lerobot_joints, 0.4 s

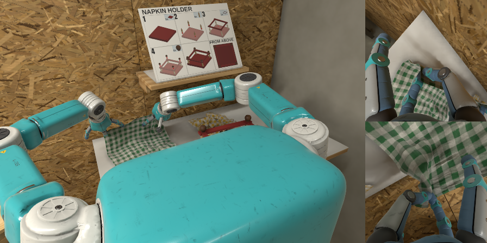R joints 93 37 -84 88 45 -66 68, 652 -89 119, 77 2 -64, 61 27 74, 0, tips 0 3 118, 75 0 122, 0 9 124, -76 0 122. L joints 88 46 -74 84 -111 65 62, 643 151 115, 55 -11 -83, 84 4 55, 0, tips 0 1 121, 76 0 122, 0 -6 123, -75 0 122. Torso joints 379. Base. Camera -248 178 603, 80 -35 -49, -42 -91 -4
{"right_j1.pos": 93.0, "right_j2.pos": 37.4, "right_j3.pos": -83.9, "right_j4.pos": 88.2, "right_j5.pos": 45.2, "right_j6.pos": -66.2, "right_j7.pos": 68.1, "right_grip.pos": 0, "right_thumb_x.pos": 0.0, "right_thumb_y.pos": 3.4, "right_thumb_z.pos": 118.3, "right_index_x.pos": 75.5, "right_index_y.pos": 0.0, "right_index_z.pos": 121.9, "right_middle_x.pos": 0.0, "right_middle_y.pos": 9.1, "right_middle_z.pos": 123.7, "right_ring_x.pos": -75.6, "right_ring_y.pos": 0.0, "right_ring_z.pos": 122.0, "left_j1.pos": 88.1, "left_j2.pos": 46.1, "left_j3.pos": -74.0, "left_j4.pos": 84.1, "left_j5.pos": -111.1, "left_j6.pos": 65.5, "left_j7.pos": 62.0, "left_grip.pos": 0, "left_thumb_x.pos": 0.0, "left_thumb_y.pos": 0.9, "left_thumb_z.pos": 120.8, "left_index_x.pos": 75.5, "left_index_y.pos": 0.0, "left_index_z.pos": 122.0, "left_middle_x.pos": 0.0, "left_middle_y.pos": -5.6, "left_middle_z.pos": 123.2, "left_ring_x.pos": -75.1, "left_ring_y.pos": 0.0, "left_ring_z.pos": 122.2, "t1.pos": 379.3, "forward.pos": 0.0, "left.pos": 0.0, "turn_left.pos": 0.0}

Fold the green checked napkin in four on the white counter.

{"right_j1.pos": 93.4, "right_j2.pos": 38.3, "right_j3.pos": -82.9, "right_j4.pos": 91.1, "right_j5.pos": 49.2, "right_j6.pos": -69.2, "right_j7.pos": 67.7, "right_grip.pos": 0, "right_thumb_x.pos": 0.0, "right_thumb_y.pos": 29.7, "right_thumb_z.pos": 89.9, "right_index_x.pos": 75.4, "right_index_y.pos": 0.0, "right_index_z.pos": 121.4, "right_middle_x.pos": 0.0, "right_middle_y.pos": -35.3, "right_middle_z.pos": 66.1, "right_ring_x.pos": -75.4, "right_ring_y.pos": 0.0, "right_ring_z.pos": 122.1, "left_j1.pos": 87.9, "left_j2.pos": 48.6, "left_j3.pos": -73.1, "left_j4.pos": 91.5, "left_j5.pos": -109.2, "left_j6.pos": 69.5, "left_j7.pos": 68.0, "left_grip.pos": 0, "left_thumb_x.pos": 0.0, "left_thumb_y.pos": -30.2, "left_thumb_z.pos": 86.4, "left_index_x.pos": 75.3, "left_index_y.pos": 0.0, "left_index_z.pos": 122.1, "left_middle_x.pos": 0.0, "left_middle_y.pos": 36.8, "left_middle_z.pos": 64.4, "left_ring_x.pos": -74.9, "left_ring_y.pos": 0.0, "left_ring_z.pos": 122.3, "t1.pos": 379.3, "forward.pos": 0.1, "left.pos": 0.0, "turn_left.pos": 0.0}
